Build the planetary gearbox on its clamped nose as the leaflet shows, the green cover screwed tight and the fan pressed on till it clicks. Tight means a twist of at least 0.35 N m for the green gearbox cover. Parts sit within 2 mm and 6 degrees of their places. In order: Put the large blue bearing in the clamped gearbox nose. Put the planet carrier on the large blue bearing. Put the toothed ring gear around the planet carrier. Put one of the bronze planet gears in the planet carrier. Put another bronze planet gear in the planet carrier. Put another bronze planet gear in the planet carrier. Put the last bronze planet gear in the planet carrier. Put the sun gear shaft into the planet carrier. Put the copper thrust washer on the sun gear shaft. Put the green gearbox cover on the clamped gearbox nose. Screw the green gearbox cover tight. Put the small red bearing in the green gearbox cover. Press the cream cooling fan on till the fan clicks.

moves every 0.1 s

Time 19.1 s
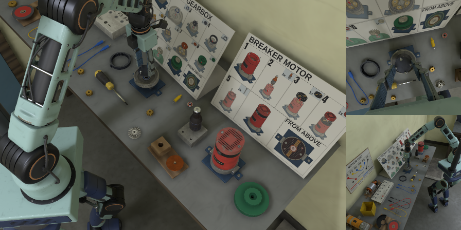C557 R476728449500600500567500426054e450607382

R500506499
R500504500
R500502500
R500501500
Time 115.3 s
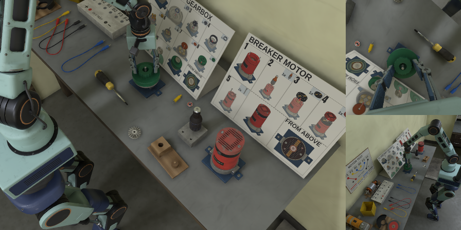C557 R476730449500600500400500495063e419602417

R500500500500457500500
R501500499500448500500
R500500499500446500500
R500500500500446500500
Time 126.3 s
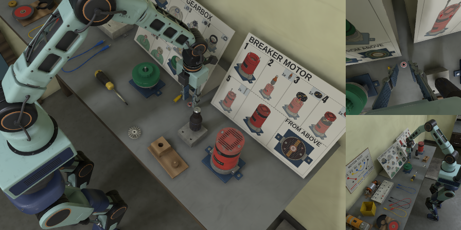C557 R518744423500600500569500428036e458615398

R499510498500494500500
R500508499500496500500
R500507500
R500506500
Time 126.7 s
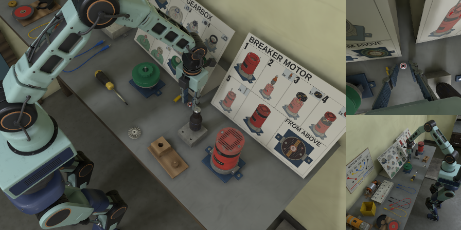C557 R518748423500600500573500432036e459617398

R500504500
R500503500
R500503500
R500504500
hold
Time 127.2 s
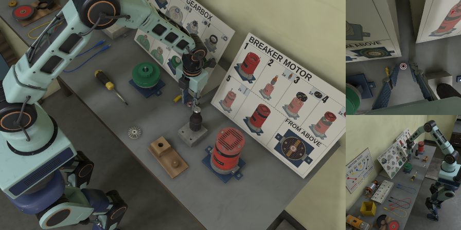C557 R518748423500600500573500432036e460617398

hold
R500500500
R499498500500500500490
R499497500500500500464
hold
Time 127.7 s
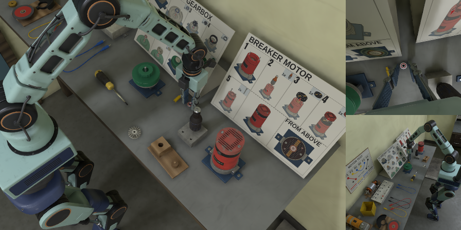C557 R517747423500600500573500432026e460617398

hold
hold
hold
hold
hold
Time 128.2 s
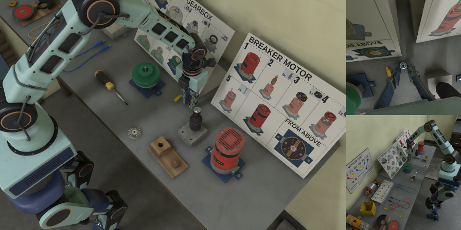C557 R517747423500600500573500432021e459616398

R500491500
R499480501
R494468504
R487461508
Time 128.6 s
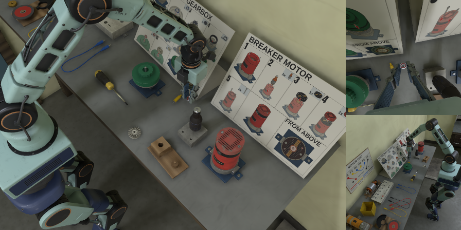C557 R516737424500600500573500432021e456612397

R476462515
R468467520
R463472524
R460476526
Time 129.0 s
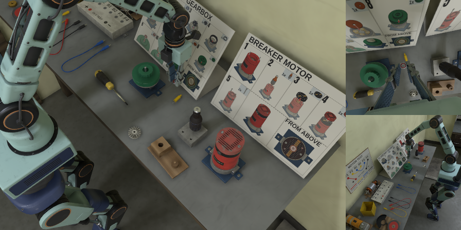C557 R501723433500600500573500432021e442602396

R458480527
R458483526
R459486526
R461490525
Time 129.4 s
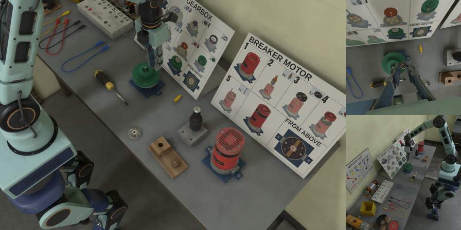C557 R483716445500600500573500432021e430596397

R470499520
R480507513
R491513506
R497513502
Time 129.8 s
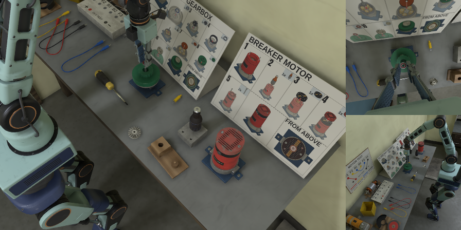C557 R476719449500600499573500432021e427596399

R500509501
R500505500
R500502500
hold
hold
